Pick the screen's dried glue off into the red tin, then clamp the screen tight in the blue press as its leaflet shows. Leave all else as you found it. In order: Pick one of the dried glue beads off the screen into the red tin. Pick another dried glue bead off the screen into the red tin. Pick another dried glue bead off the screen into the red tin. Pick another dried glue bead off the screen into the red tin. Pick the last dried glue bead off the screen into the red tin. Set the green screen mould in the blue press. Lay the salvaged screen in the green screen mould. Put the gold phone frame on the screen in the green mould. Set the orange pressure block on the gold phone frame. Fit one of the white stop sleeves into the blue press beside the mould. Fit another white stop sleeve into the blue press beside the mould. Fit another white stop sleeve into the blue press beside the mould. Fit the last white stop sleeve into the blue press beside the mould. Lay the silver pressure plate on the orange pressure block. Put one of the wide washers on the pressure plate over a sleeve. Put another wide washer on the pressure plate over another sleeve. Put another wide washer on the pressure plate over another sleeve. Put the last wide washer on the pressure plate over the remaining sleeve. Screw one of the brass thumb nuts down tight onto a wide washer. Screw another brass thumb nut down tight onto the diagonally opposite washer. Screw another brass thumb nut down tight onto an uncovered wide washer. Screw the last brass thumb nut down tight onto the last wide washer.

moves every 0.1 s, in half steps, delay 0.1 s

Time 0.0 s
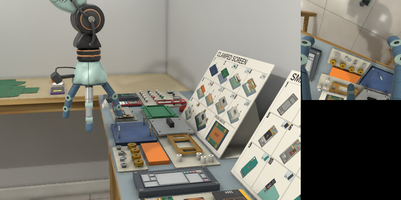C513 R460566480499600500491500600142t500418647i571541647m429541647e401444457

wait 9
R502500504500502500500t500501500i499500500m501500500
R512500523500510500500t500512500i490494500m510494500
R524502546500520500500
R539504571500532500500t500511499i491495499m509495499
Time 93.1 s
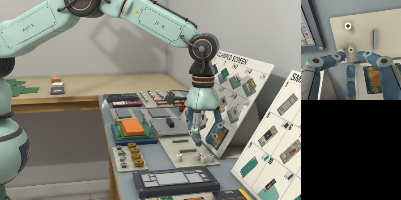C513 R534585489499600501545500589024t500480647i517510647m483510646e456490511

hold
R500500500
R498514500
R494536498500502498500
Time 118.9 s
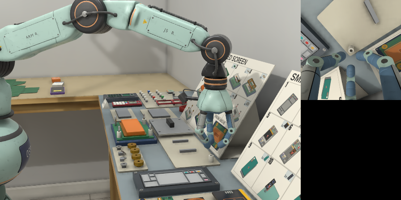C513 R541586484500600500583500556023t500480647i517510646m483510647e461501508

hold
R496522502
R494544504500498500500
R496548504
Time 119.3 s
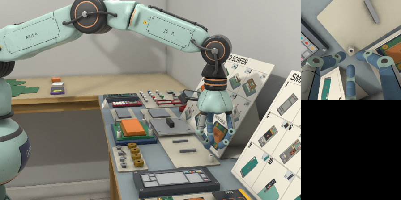C513 R541588484499600500583500556023t500480647i517510646m483510647e461501508

R498538502
R500522502
hold
R500500500
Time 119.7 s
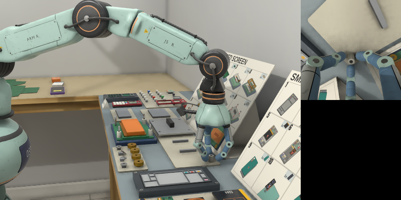C513 R540596485499600500582500557023t500480647i517510646m483510647e462504508

Rt500505500i496498500m504498500
hold
Rt500505500i496498500m504497500
Rt500505500i496498500m505497500
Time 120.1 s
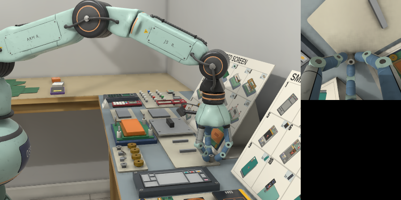C513 R540596485499600500582500557016t500484647i515508647m486508647e462504508

Rt500505500i496498500m505497500
Rt500505500i496498500m505497500
Rt500502499i498499499m503499499
Rt500505497i494496496m507496496
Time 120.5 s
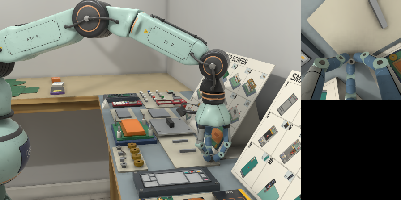C513 R540596485499600500582500557010t500488648i512507647m488506648e462504508

Rt500506496i493495495m508496494
Ri493496496m507496495
Rm506496496
hold
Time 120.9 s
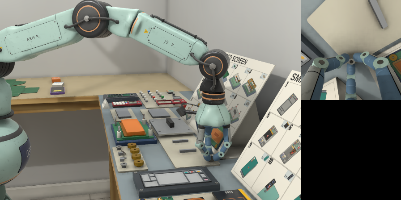C513 R540596485499600500582500557009t500488646i512506646m490506646e462504508

Rt500505498
R500496500
R500482500
R496466504
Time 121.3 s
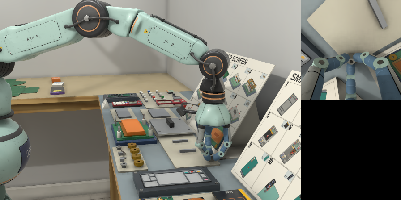C513 R540595485499600500582500557009t500488647i512507646m489506646e462504508

R474462528500504500500
R445468556502510500500
R428476573500512500500
R421484580500514500500
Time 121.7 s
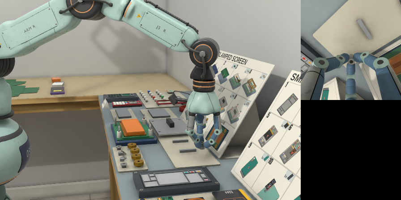C513 R533588493500600501585500553009t500488647i512507646m489506646e457492512

R421488582500514502500
R421488580500514502500
R421490582502512502500
R419490582502512502500
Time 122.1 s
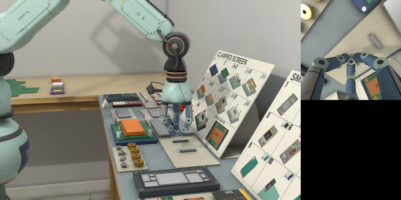C513 R515585510500600500590500544009t500488647i512507646m489506646e447473521

R421490580500514502500
R421488580500514500500
R424488578502514500500
R424488578502514502500
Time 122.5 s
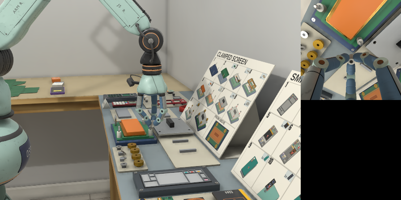C513 R498583528501600500594499535009t500488647i512507646m489506646e435462530

R421490582502514502500
R421490582500512502500
R421488580500512502500
R426490576502512502500
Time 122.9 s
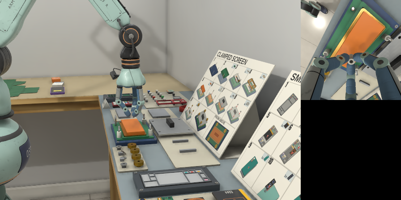C513 R481580545500600500597500525009t500488647i512507646m489506646e424454536

R432498569502512502500
R445506558502510502500
R469512534t500506497m505496497
R491516511
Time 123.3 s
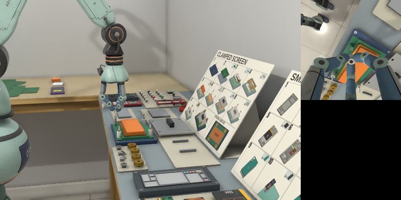C513 R467580559499600500599501517009t500488647i512507646m489506646e416450540

R500512500
R500504500500500500500
R500500500
hold
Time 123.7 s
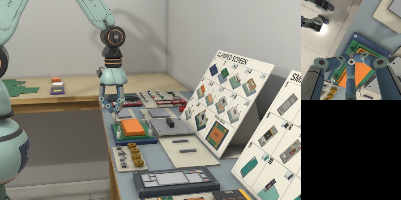C513 R467582559499600500599501517009t500488646i512507646m489506646e417451541

hold
R502502500500502500500
R502504502
R502504502
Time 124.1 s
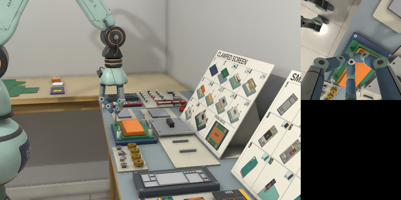C513 R467582559499600500599501516009t500488646i512507646m489506646e417451541

R500504500
R500508498
R500512500
R500510500
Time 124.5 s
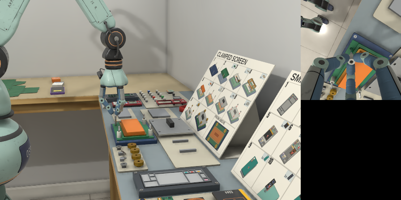C513 R467584559499600500599501516009t500488646i512507646m489506646e418451542

hold
hold
hold
R498518500
R498536500
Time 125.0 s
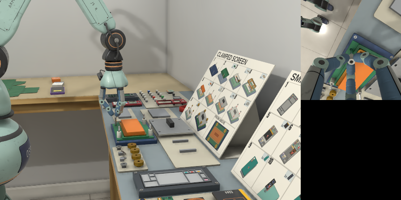C513 R467585559499600500599501516009t500488646i512507646m489506646e419452542

R498538500
R498528500t500504498i495497497m504497498
R498516500t500501499i498499499m502499499
Rt500499500i501500500m499500500
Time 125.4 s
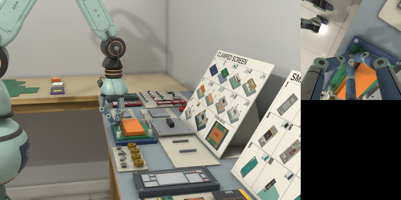C513 R467592559499600500599501516009t500489646i512507646m489506646e424455544

Rt500496500i503501500m497501500
Rm497501500
Ri502501500
Rt500498500i500501500
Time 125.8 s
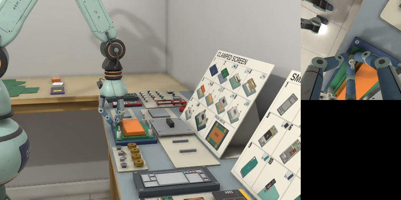C513 R467592559499600500599501516015t500486646i514508646m487507646e424455544

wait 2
Rt500499500i500499500
hold
R500496500
R500478500
R502458500
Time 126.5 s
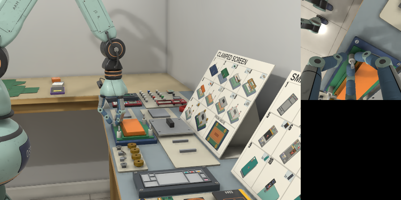C513 R467591559499600500599501516017t500483646i515508646m486508647e424455544

R520442500
R544438497t500493500i505503500m494504500
R570464498t500491500i508505500m492505500
R591492497
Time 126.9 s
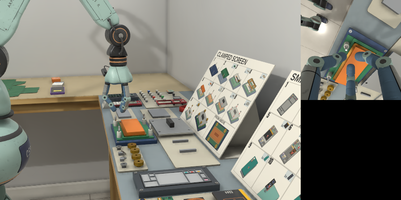C513 R473580559500600500599500516023t500480646i517509646m483510647e419452541

R598510498
R600512498500498498500
R599510496500498498500
R596510498
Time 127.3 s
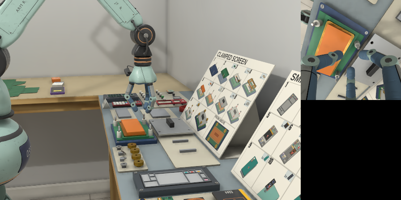C513 R495581558499600500599501517035t500474646i523513647m478513647e431459542

R596510498
R591512497
R566518499500498498500
R536524501
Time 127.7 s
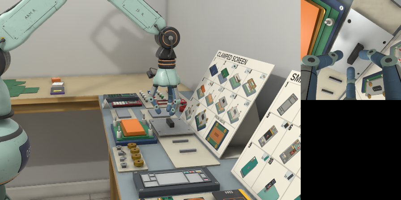C513 R514584558499600500599501517036t500474646i523513647m478513647e443470543

R514518499
hold
hold
hold
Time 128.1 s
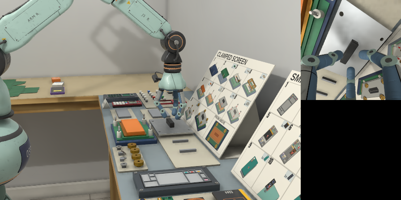C513 R517587558499600500598500518036t500474646i523513647m478513647e447475544

hold
R500516502
R498532502
R500534502
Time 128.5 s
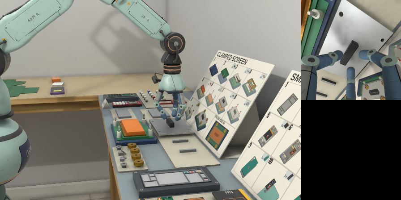C513 R517589558500600500598500518036t500474646i523513647m478513647e447475544

R500524502
R500514500
R500504500
hold
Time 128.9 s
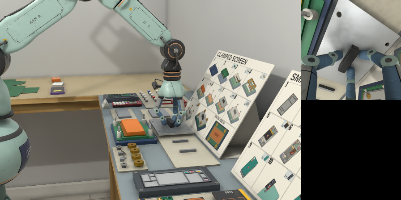C513 R517593558500600500598500518036t500474646i523513647m478513647e449478544

Rt500504500i496498500m504498500
hold
Ri496498500m504498500
Rt500504500i496497500m504497500
Ri496497500m504497500
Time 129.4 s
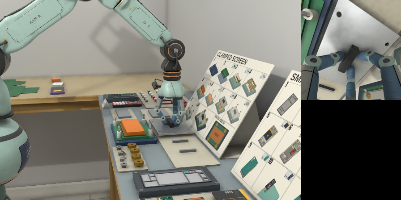C513 R517593558500600500598500518028t500478646i519511647m481511647e449478544

Rt500504500i496497500m504497500
R500500500t500499500i495498500m505497500
Ri500500499m505497500
Ri501500500m506497500
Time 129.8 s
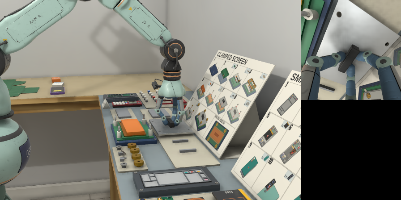C513 R517593558500600500598500518022t500479647i516509647m485509647e449478544

Rm506496499
Ri501500500m506496499
Rm507495499
Rt500504499i495497498m505496497
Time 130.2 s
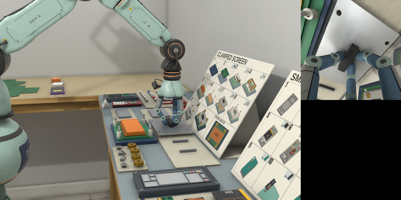C513 R517593558500600500598500518020t500478647i516509647m489507648e449478544

Rt500511496i488493494m511492492
Rt500517492i481489489m517489486
Rt500517492m516487487
Rt500518492i489491493m513487490
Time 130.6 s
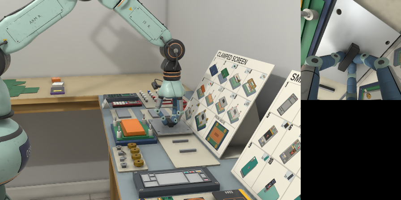C513 R517593558500600500598500518010t500479646i508506643m495506645e449478544

Ri491491494
Rt500517492m512486491
Rt500516492i491490493m511486490
hold
R500498500m511485490
R500488500
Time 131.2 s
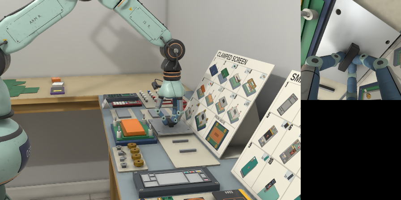C513 R517593558500600500598500518009t500479646i508506643m496506645e449478544

R500474500t500517492i491489493m510484490
R500450500
R494430498i492490494m509484491
R477424492500500502500
